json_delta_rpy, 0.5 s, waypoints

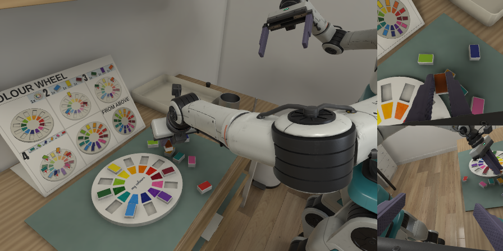R 400 -37 340, -27 81 -52, 90 2 -43, 128. L 583 325 81, 48 -31 -82, -54 -84 0, 23. Base. Camera 193 780 576, 46 -67 -58, -81 -59 4

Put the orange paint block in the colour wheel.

{"right": {"position": {"x": 0.1, "y": -0.1, "z": 0.0}}, "left": {"position": {"x": 36.7, "y": 59.5, "z": -7.4}, "rotation": {"roll": 0.1, "pitch": -0.1, "yaw": -19.3}, "grip": 0.00}}
